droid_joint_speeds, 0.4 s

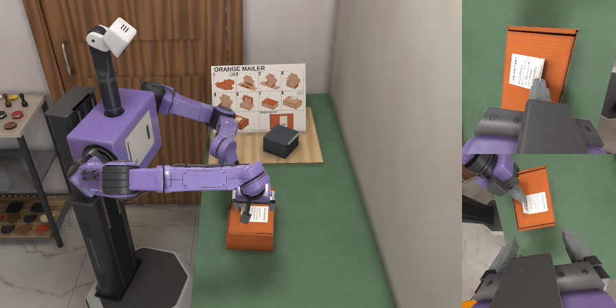R joints 129 34 45 71 2 -94 -54, 578 -193 1041, -7 44 -89, 98 17 1, 92. L joints 68 16 111 101 -92 -109 26, 506 -55 907, 36 -22 -90, -93 -15 -34, 0. Torso joints 687. Base. Camera 804 -1181 2000, -23 77 -60, 96 26 -3

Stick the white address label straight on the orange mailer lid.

[0.02, 0.01, 0.00, 0.03, -0.01, 0.01, 0.01, 0.02, 0.07, -0.03, 0.04, -0.13, 0.06, 0.01, -0.10, 1.00, 0.000, 0.000, 0.000, 0.000]
